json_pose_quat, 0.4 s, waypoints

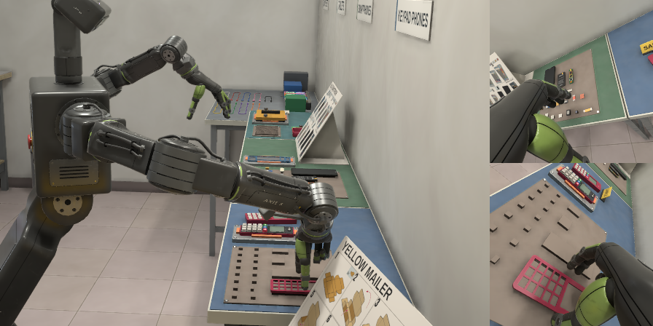R 469 -407 922, 0 0 -100, 34 94 0, 67, tips 15 6 125, 24 88 126, 6 88 125, -10 40 66, -21 39 59. L 448 304 1145, 0 0 -100, -100 0 0, 96, tips 15 12 123, 21 -106 124, 4 -106 125, -13 -107 122, -28 -104 102. Base. Camera -83 -1639 1505, 31 92 -24, 95 -31 3
{"right": {"position": [0.469, -0.407, 0.922], "rotation": [0.001, -0.174, -0.985, 0.001], "gripper": 0.067, "thumb": [0.015, 0.006, 0.125], "index": [0.024, 0.088, 0.126], "middle": [0.006, 0.088, 0.125], "ring": [-0.010, 0.040, 0.066], "little": [-0.021, 0.039, 0.059]}, "left": {"position": [0.448, 0.304, 1.145], "rotation": [0.000, -0.707, 0.707, 0.001], "gripper": 0.096, "thumb": [0.015, 0.012, 0.123], "index": [0.021, -0.106, 0.124], "middle": [0.004, -0.106, 0.125], "ring": [-0.013, -0.107, 0.122], "little": [-0.028, -0.104, 0.102]}, "base": [0.000, 0.000, 0.000]}

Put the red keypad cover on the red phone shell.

{"right": {"position": [0.470, -0.405, 0.902], "rotation": [0.001, -0.175, -0.985, 0.002], "thumb": [0.015, 0.005, 0.125]}}
